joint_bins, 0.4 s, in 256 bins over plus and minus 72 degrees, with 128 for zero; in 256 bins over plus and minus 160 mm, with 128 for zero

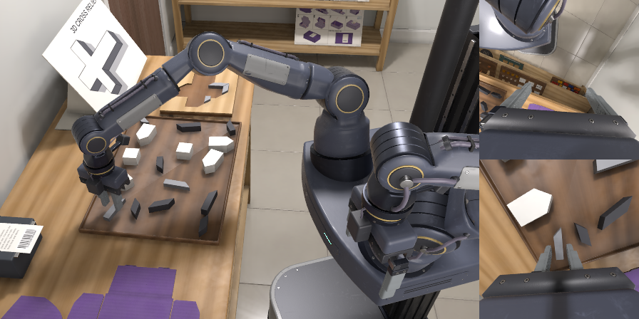R joints 4 67 14 49 -35 70 -36, 652 -190 41, -1 0 -100, -78 63 0, 29. L joints -34 -26 -17 120 -27 92 20, 230 280 296, 0 0 -100, 0 100 0, 110. Torso joints 464. Base. Camera 534 646 930, -18 -70 -69, -97 26 -1

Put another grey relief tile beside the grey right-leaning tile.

129 130 127 128 128 126 128 68 128 128 128 128 128 128 128 255 128 128 128 128
